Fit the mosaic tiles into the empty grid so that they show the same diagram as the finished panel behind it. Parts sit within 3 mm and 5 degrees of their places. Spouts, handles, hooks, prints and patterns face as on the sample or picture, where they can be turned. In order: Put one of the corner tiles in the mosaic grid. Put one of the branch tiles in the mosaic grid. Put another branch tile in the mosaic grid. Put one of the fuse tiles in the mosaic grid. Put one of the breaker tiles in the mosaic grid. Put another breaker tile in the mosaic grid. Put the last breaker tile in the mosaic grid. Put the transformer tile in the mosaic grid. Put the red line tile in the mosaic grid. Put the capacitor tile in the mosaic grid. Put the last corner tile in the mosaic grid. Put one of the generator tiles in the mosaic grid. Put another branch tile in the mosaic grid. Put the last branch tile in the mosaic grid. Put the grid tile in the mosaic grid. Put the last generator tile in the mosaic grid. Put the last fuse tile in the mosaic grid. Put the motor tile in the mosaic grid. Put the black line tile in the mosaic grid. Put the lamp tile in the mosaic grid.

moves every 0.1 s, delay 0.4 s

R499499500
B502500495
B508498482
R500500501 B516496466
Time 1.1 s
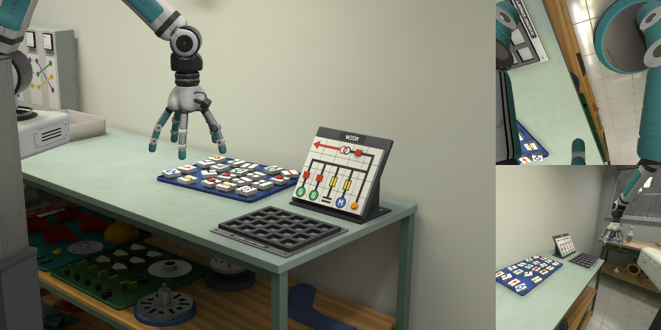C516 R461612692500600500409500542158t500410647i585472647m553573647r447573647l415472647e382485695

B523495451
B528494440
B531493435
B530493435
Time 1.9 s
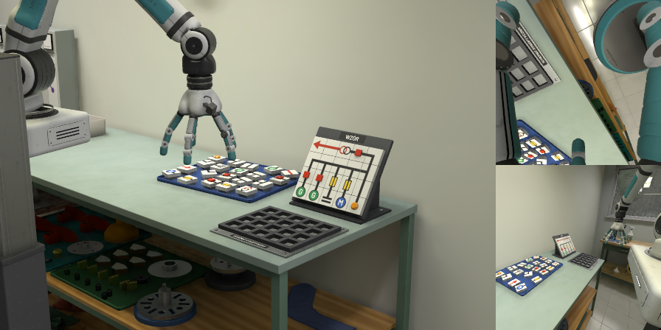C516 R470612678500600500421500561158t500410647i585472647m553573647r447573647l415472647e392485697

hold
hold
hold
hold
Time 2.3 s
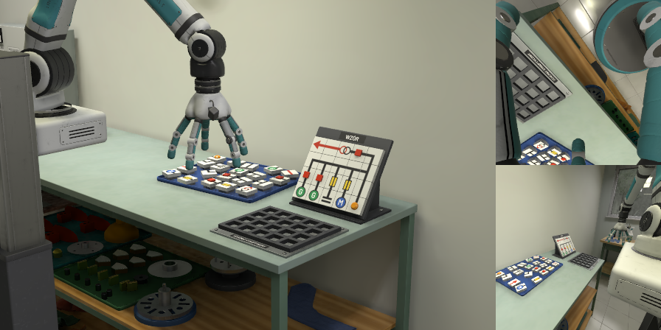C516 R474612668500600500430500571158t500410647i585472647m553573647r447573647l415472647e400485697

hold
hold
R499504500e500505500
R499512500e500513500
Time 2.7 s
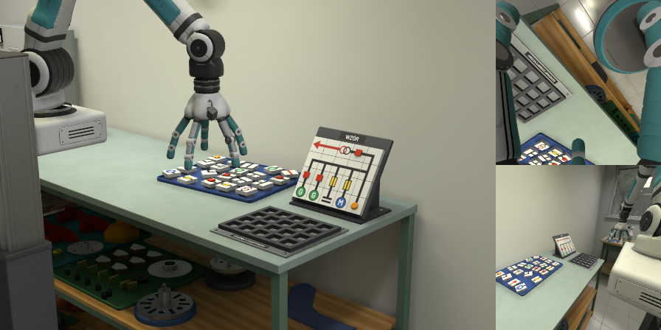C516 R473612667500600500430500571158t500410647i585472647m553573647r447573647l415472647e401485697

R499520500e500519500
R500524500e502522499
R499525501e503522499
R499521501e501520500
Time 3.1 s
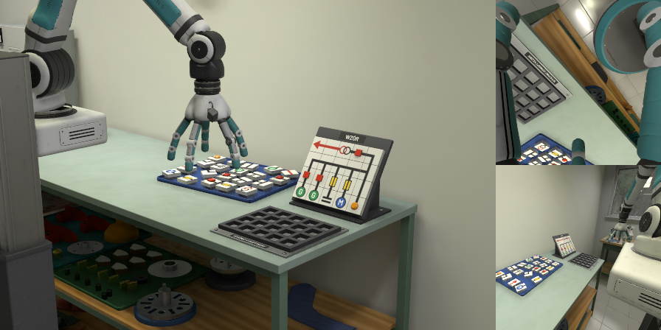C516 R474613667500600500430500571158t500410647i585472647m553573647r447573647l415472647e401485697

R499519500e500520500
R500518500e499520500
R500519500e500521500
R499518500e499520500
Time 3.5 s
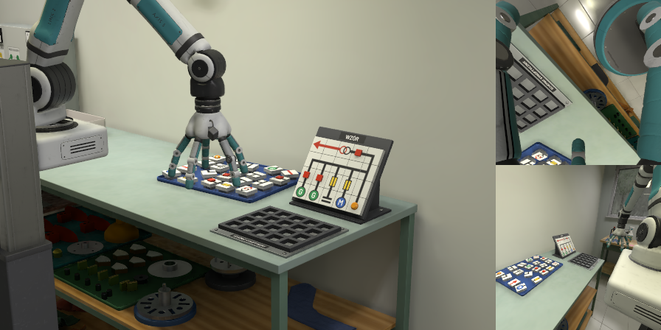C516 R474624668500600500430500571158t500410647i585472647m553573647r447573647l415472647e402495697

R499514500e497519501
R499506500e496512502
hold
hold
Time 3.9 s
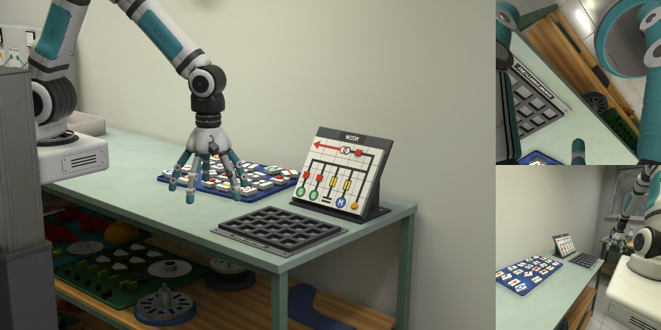C516 R474633667500600500430500571158t500410647i585472647m553573647r447573647l415472647e402503697

hold
hold
hold
Ri504499498l496499498
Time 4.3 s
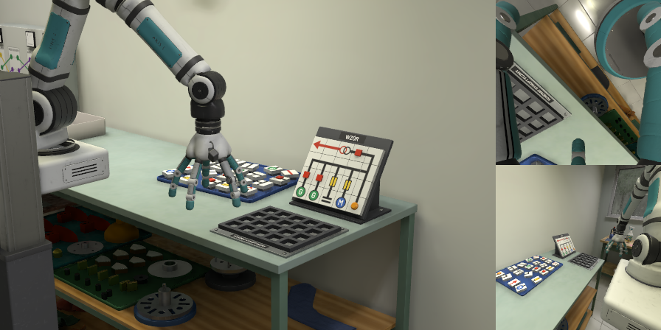C516 R474635667500600500430500571158t500410647i585472647m553573647r447573647l415472647e400509698

Ri512496494l488496494
Ri513496493l487496493
Ri517495490l483495490
Ri513496491l487496491
Ri512496491l488496491
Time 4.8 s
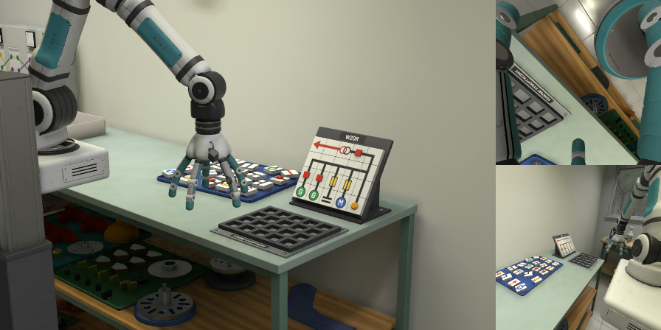C516 R474635667500600500430500571158t500410647i587472646m553573647r447573647l413472646e401509697

Ri509497493l491497493
hold
R500500502t500501500m499499500r501499500
R499500508t500505500m497496500r503496500
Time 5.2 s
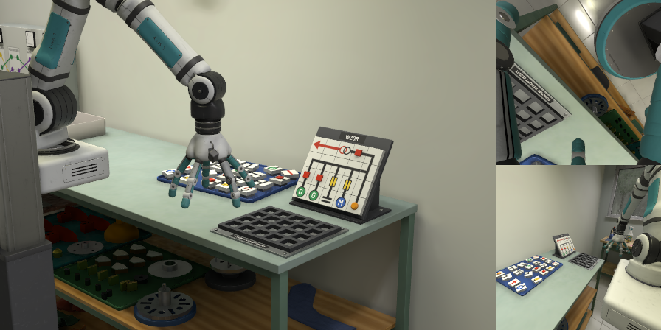C516 R474635667500600500430500571158t500410647i606466635m553573647r447573647l394466635e401509697

R498500517500499500500t500508500m495494500r505494500
R498499531500497500500t500510500m494492500r506492500
R498499545500495500500t500510500m494492500r506492500
R497499552500493500500t500508500m494492500r506492500
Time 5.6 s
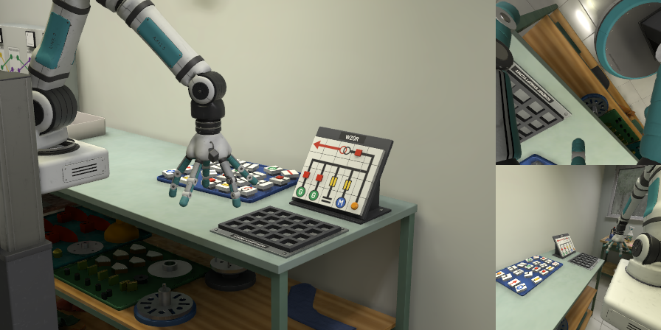C516 R474635668500600500430500571158t500411647i612464630m552572647r448572647l388464630e401509698

R496499554500492500500t500506500m494492500r506492500
R496500555501491500500t500505500m494491500r506491500
R497500555501490500500t500506500m494491500r506491500
R497500554501490500500t500507500m494491500r506491500
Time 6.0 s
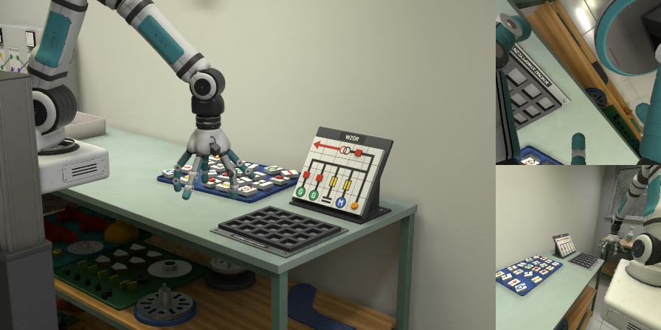C516 R473635683500600500426500567137t500424647i611464631m545562647r455562647l389464631e398507702

R497499554501490500500t500508500m494491500r506491500
R497499554501490500500t500508500m493491500r507491500
R498499554501490500500t500508500m493491500r507491500
R498500554501491500500t500508500m493491500r507491500
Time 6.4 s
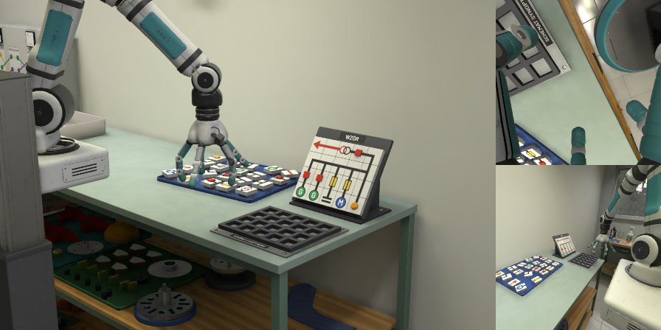C516 R471635707500600499417500556115t500431647i611464631m537552647r463552647l389464631e395506709

R497500554501491500500t500508500m493490500r507490500
R497500554501490500500t500509500m496494500r504494500
R498499554501490500500t500510500m497495500r503495500
R497499554501491500500t500510500m498497500r502497500
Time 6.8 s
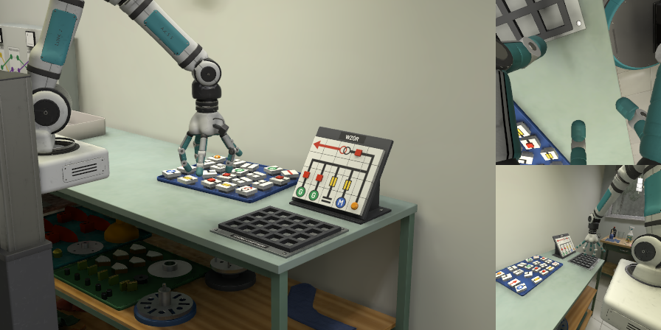C516 R470635731500600499410500543090t500441647i611464631m530541647r470541647l389464631e395506714

R497499554501490500500
R497500554501490500500t500506500
R498499553501491500500t500503499m498497499r502497499
R497499553501491500500t500509497i499500500m495493497r505493497l501500500
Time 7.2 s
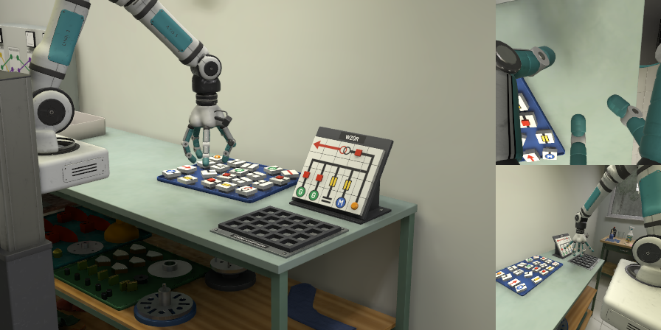C516 R469635755500600499405500530070t500453647i611464631m524533647r476533647l389464631e398507721

R497499553501490500500t500502500i502499498m500500499r500500499l498499498
R497499553501490500500i503499497m501502501r499502501l497499497
R497499553501490500500
R497499553501490500500i502499498l498499498
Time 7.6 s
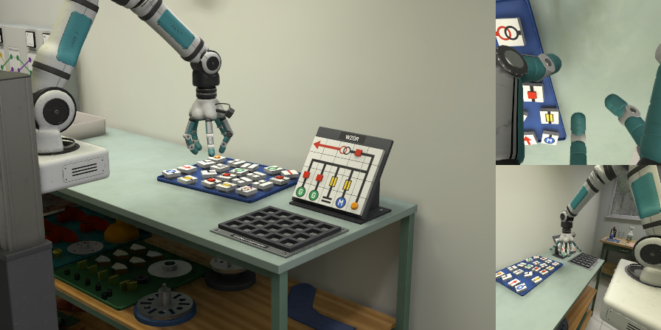C516 R468635779500600499401500516061t500460646i611464631m522530647r478530647l389464631e401511731

R497500553501491500500
R497502552501491500500
R497506552501492500500
R498516548501493500500
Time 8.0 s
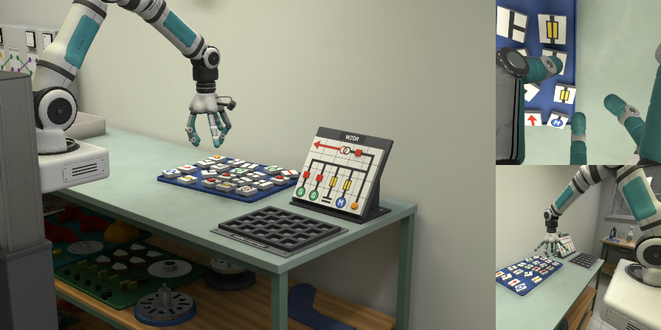C516 R466635803500600499400500500060t500462647i611464630m522531647r478531647l389464630e405516742

R498528541501494500500
R499538528501496500500
R499544516
R500537506
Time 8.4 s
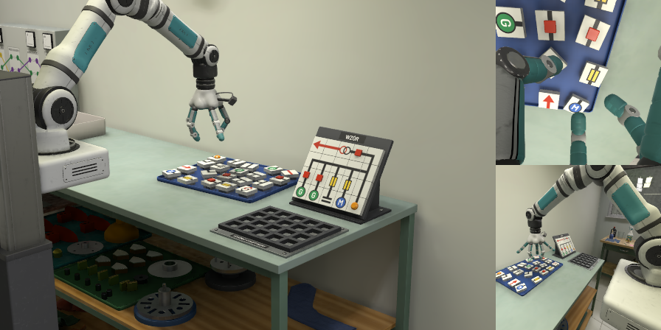C516 R465638827500600499401500487060t500462647i613463629m522531647r478531647l387463629e408525755

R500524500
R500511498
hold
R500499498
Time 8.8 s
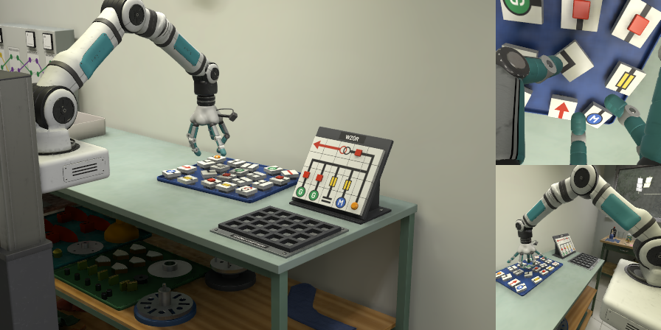C516 R464655838500600499402499482060t500462647i613463629m522531647r478531647l387463629e413538767

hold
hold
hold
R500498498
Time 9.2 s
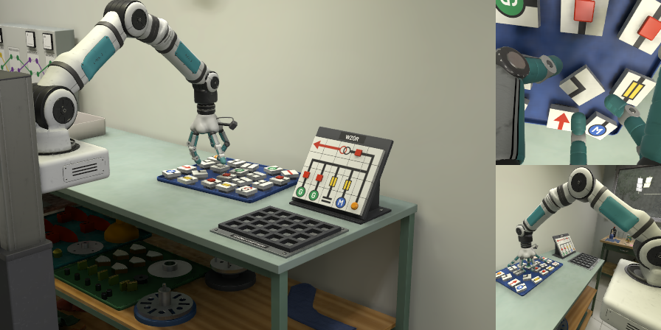C516 R464660838500600500402500483060t500462647i613463629m522531647r478531647l387463629e414541769

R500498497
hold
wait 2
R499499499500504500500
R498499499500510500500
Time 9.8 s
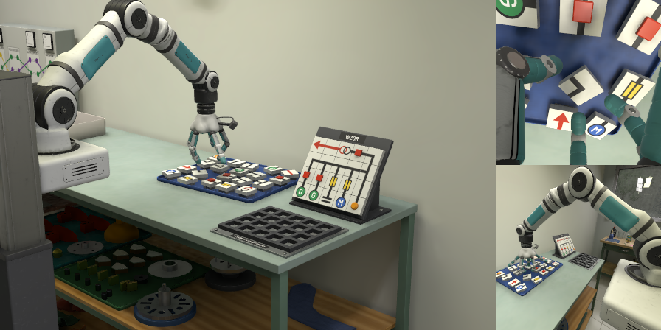C516 R464659838500600500401500483060t500462647i613463629m522531647r478531647l387463629e414541769

R497499499500520500500
R497498500500528500500
R497498500500531500500
R498499500500533500500
R498499500500533500500
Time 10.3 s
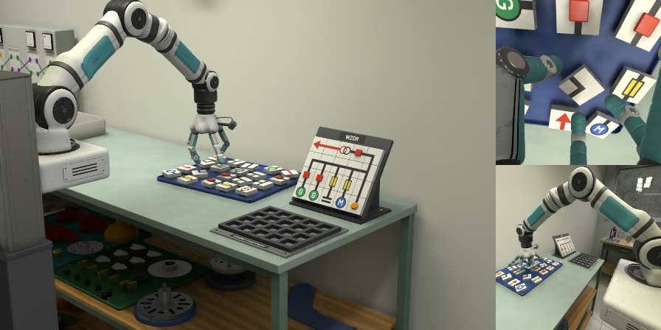C516 R464659838500600500401500490060t500462647i613463629m522531647r478531647l387463629e414541769

R498499500500533500500
R498499499500534500500
R498499499500534500500
R498499500501533500500
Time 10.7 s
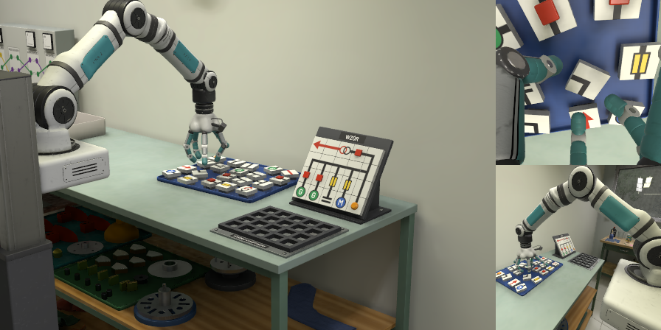C516 R463659838500600500406500535060t500462647i613463629m522531647r478531647l387463629e413540769

R498499500501533500500
R498498499500534500500
R499498499500534500500
R499499499500533500500
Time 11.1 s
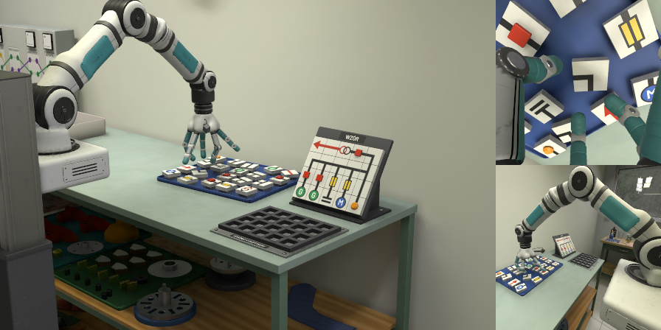C516 R462659839500600500435500576060t500462647i613463629m522531647r478531647l387463629e413540769

R498500499500533500500
R498500500500533500500
R498499500500534500500
R498499500500534500500
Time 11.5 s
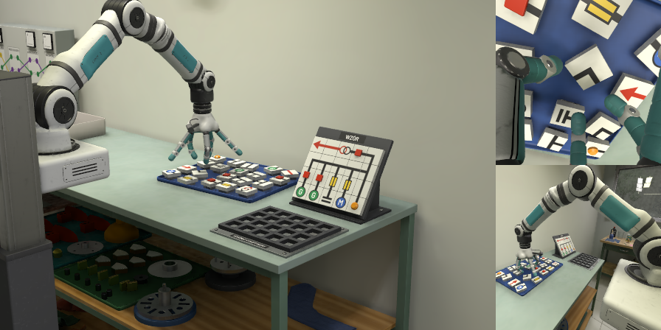C516 R461659839500600500481500598060t500462647i613463629m522531647r478531647l387463629e412540769

R498500499500533500500
R498500499500533500500
R497500499501534500500
R497501500501534500500
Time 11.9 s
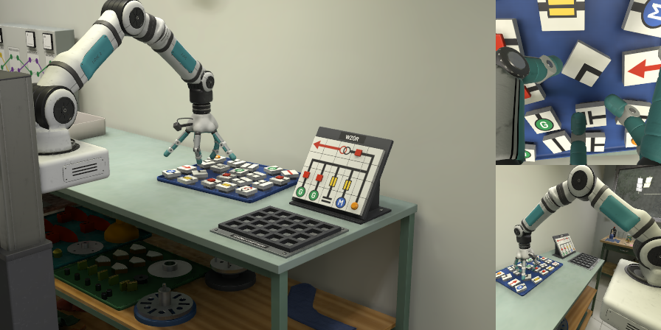C516 R460659839500600500531500595060t500462647i613463629m522531647r478531647l387463629e412540769

R498502500500533500500
R498504499500532500500
R498506499500529500500
R499510499500519500500
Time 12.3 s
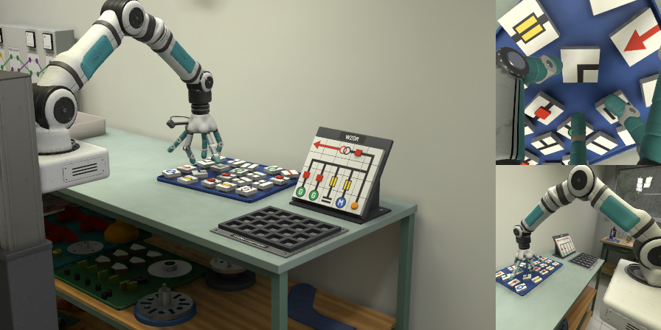C516 R459660840500600500573500568060t500462647i613463629m522531647r478531647l387463629e412540769

R500513499500508500500
R500509498
hold
hold
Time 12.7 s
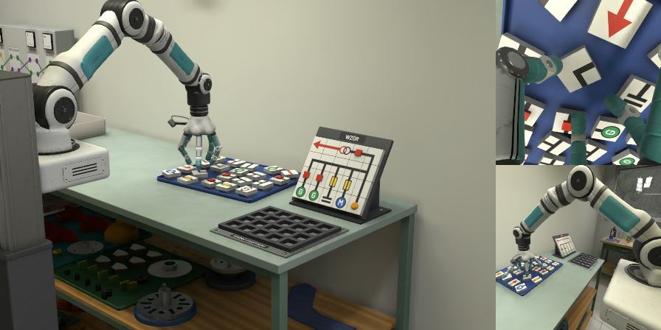C516 R458662840500600500596500527060t500462647i613463629m522531647r478531647l387463629e412541770

R500503498
R500509498
R500512498
R500510499
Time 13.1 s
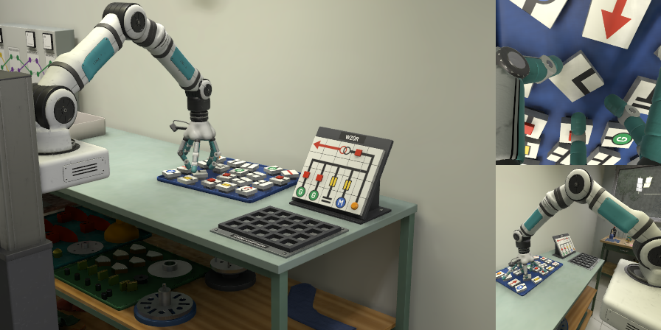C516 R458666840500600500598500520060t500462647i613463629m522531647r478531647l387463629e412543772

R500506499501501500500
R500503499
R500501498
hold
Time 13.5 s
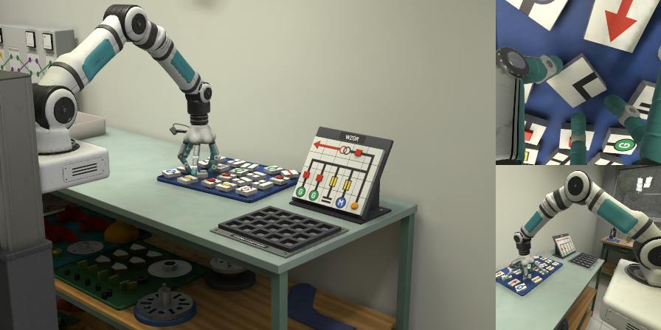C516 R458669840500600499598500520060t500462647i613463629m522531647r478531647l387463629e413545772

hold
Rt500506500i504499495m497495500r503496500l496499495
hold
Ri504499495l496499495
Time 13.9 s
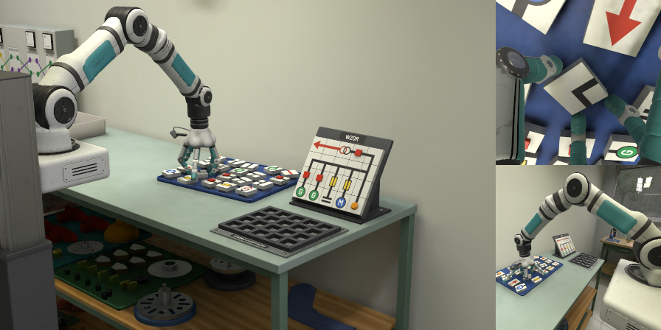C516 R458672840500600500598500519060t500462647i613463629m522531647r478531647l387463629e414546773

Ri505498494r501498500l495498494
Rt500503499m498497499r502496499
Rt500505498m497496498r503495498
Rt500506498i505499495m496496498r504494498l495499495
Rt500507498m496495498r504494498
Rt500508497i503499496l497499496
Ri500500499m498495498l500500499
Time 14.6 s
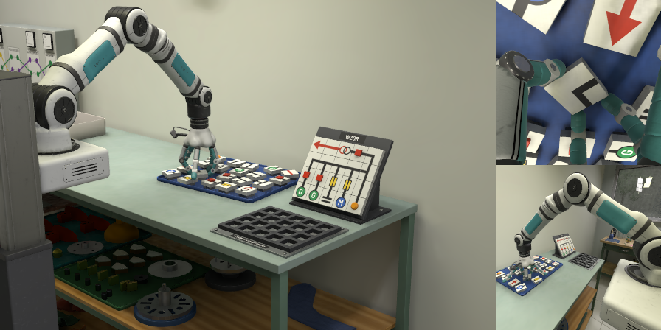C516 R458672840500600500598500519052t500466647i614462628m520527647r480527647l386462628e414546773

hold
hold
R500491499
R501480497
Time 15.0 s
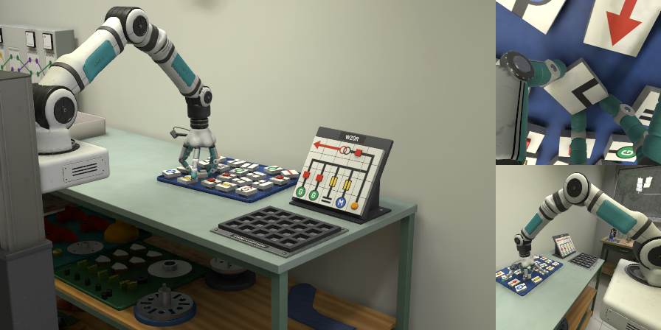C516 R458672840500600500598500519049t500467647i617462624m518527646r481527647l383462624e414546773

R503466491500503500500
R507458483500507500500
R513463469500515500500
R518475457500523500500
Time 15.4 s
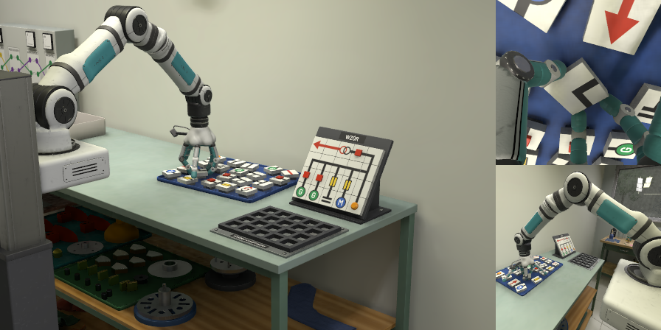C516 R459669840500600500598500519049t500467647i613463628m518527646r481527647l387463628e413545773

R520487452500530500500
R520495453500534500500
R519498454499535501500
R519499455500535500500
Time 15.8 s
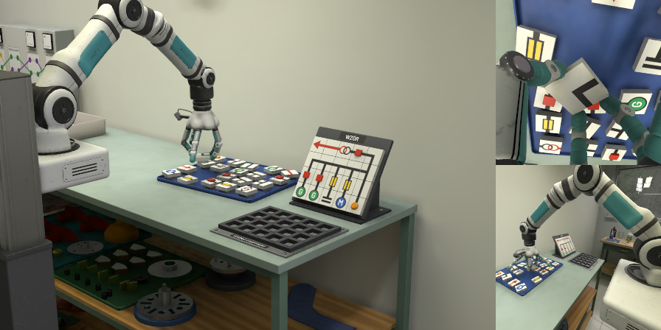C516 R463654830500600500600500502049t500467647i613463628m519527646r481527647l387463628e412535765

R519499455500535500500
R518499455500535500500
R519499456499536500500
R518499456499536500500
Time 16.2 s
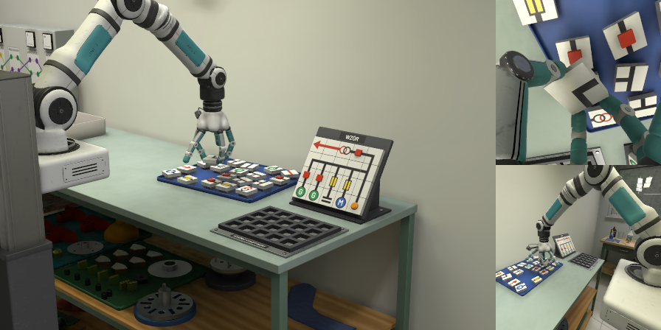C516 R472652810500600500588500453049t500467647i613463628m519527646r481527647l387463628e414528754

R518499456500535500500
R518499456500535500500
R519499456500535500500
R518500456499535500500
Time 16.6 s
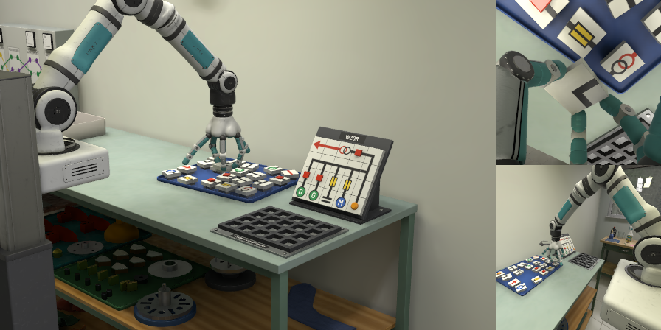C516 R480652791500600500551500414049t500467647i613463628m519527646r481527647l387463628e417524745

R518499456499535500500
R519499455500535500500
R520500453500535499500
R520502452499533499500
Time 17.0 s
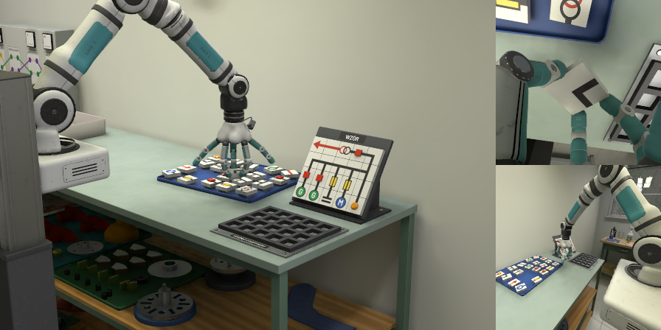C516 R488652772500600501500501400049t500467647i613463628m519527646r481527647l387463628e420523737

R519508453499527500500
R517515458500520500500
R511518474500510500500
R504517490499503500500
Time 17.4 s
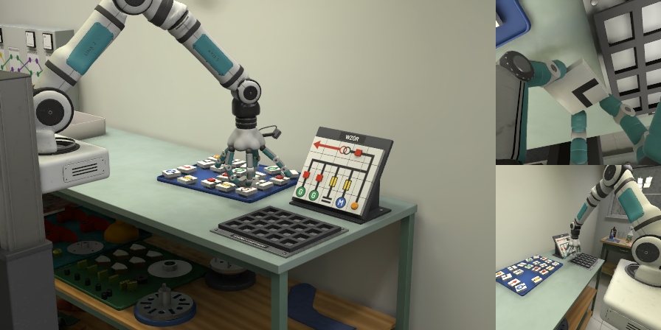C516 R497653753500600501449501414049t500467647i613463628m519527646r481527647l387463628e424523729

R499510499
hold
hold
hold
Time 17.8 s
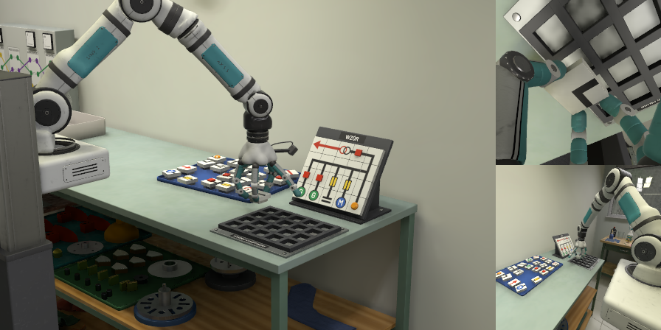C516 R504659738499600501429500429049t500467647i613463628m519527646r481527647l387463628e430526722

hold
hold
R499499500
R499499501
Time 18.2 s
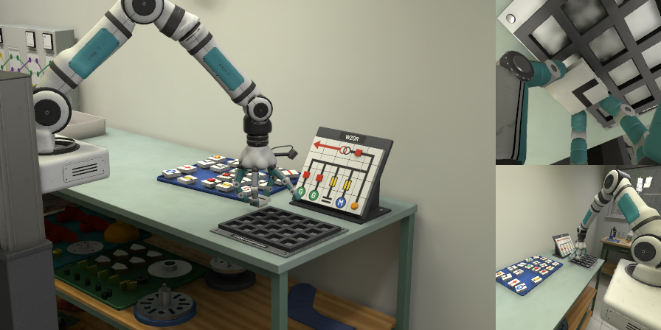C516 R503661738500600500430500429049t500467647i613463628m519527646r481527647l387463628e432528723

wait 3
R499505500
R499511500501500500500
R499514500
R499513499501500499500
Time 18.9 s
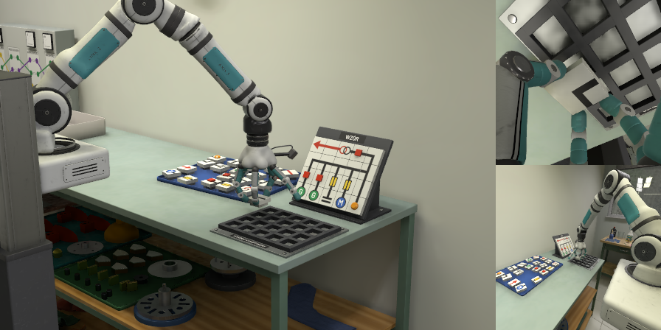C516 R503661739500600500430500429049t500467647i613463628m519527646r481527647l387463628e432528723

R499511500
R499508500
R499504500
hold
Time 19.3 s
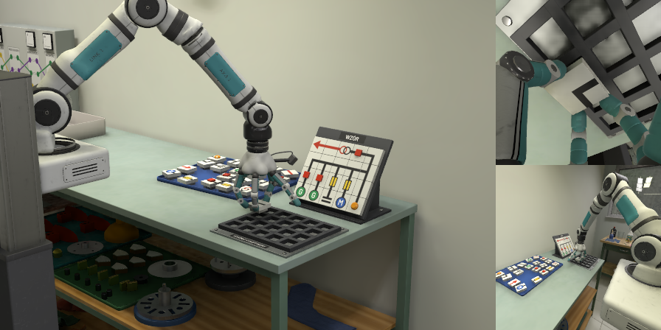C516 R503666739500600501430500429049t500467647i613463628m519527646r481527647l387463628e434530723

hold
Rt500501500i499500500m501500500r499500500l501500500
Rt500501500i501500500m499500500r500500501l499500500
Rt500499500i501500499m500501500r499500500l499500499
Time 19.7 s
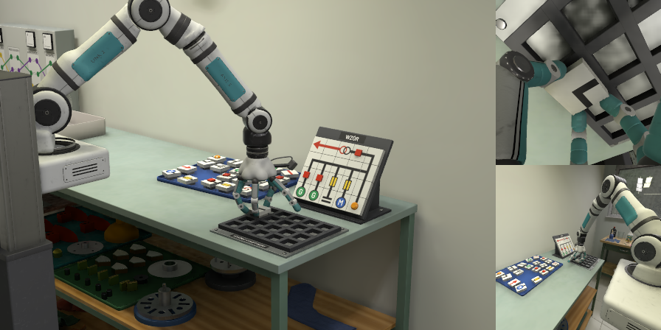C516 R503669739500600501430501429049t500467647i613463628m519527646r481527647l387463628e435532723

Rr500500499
Rt500499500m501501500r499501500
Rt500499500r499501500
Rt500495500m503504500r496504500
Rt500494500i501499499m504504500r496504500l499499499
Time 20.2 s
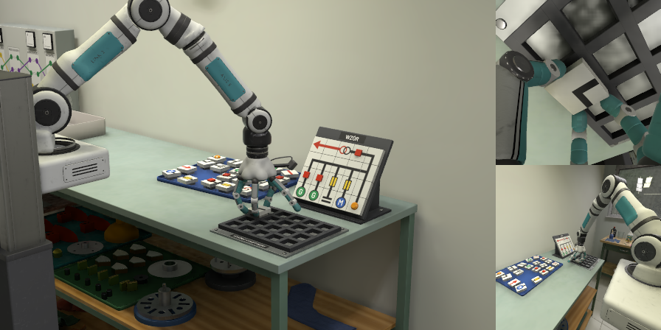C516 R503669739500600501430501429052t500465647i613464629m519528647r481528647l387464629e435532723

Rt500496500i500500501l500500501
hold
Ri500500501m501501500l500500501
hold
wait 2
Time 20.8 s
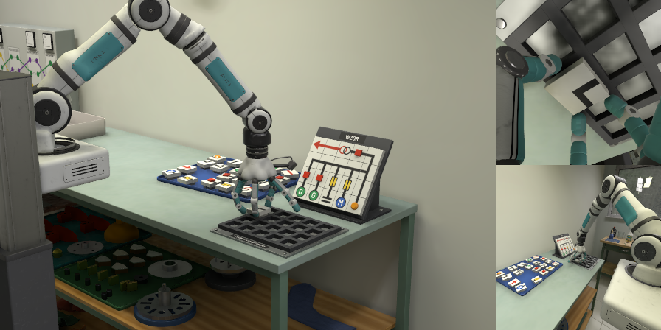C516 R503669739500600501430501429063t500460647i612463629m522532647r477532647l388463629e435532723

R499488499t500505500m498497500r502496500
R499478499t500508500m496494500r505493500
R499483500t500510500i500500499m494492500r506491500l500500499
R500494500499500500500t500511500m494491500r507490500
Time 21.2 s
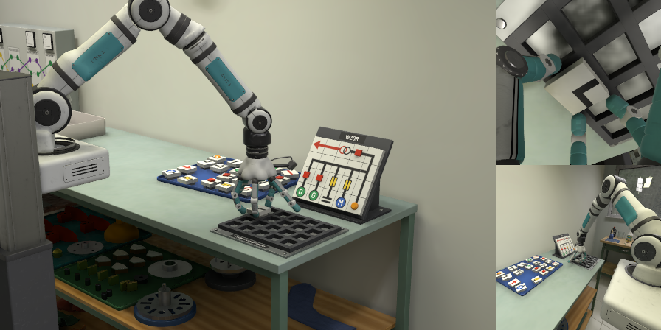C516 R503669739500600501430501429064t500460647i613463629m523533647r477533647l387463629e435532723

R500500500t500508500m493490500r504494500
R500501500t500506499m497495499r504494499
R499501500t500505499m497495499r503496499
R499501500t500508497i503499497m497495498r505494497l497499497
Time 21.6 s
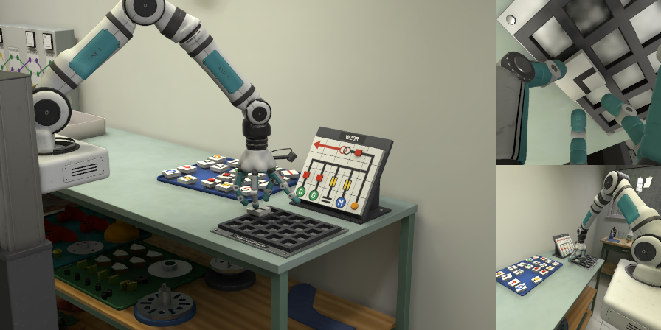C516 R503663739500600501430501429048t500469647i611464631m519527647r482526647l389464631e432529723

R499501500t500501500i504499496m499500500r501499500l496499496
R499501499t500502499m499499499r501498499
R499503499t500508496i502499498m495494496r505493496l498499498
R499504499t500500501i504499496m500500501r500499500l496499496
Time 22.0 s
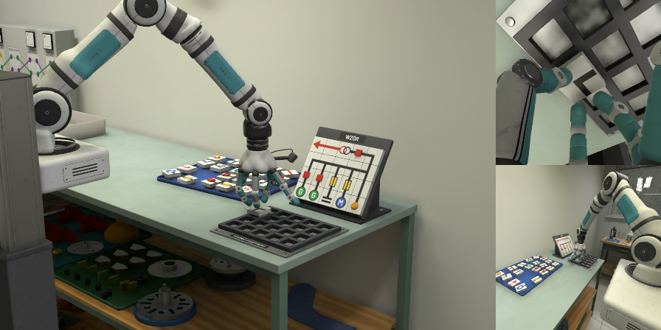C516 R504664739500600500430500429030t500477646i609465633m514519646r486519647l391465633e433529723

R499506500t500504498i502499498m498497498r503496498l498499498
R499508500t500494503i504499496m502503503r497504503l496499496
R499513500
R499517499t500493504m503503503r496505503
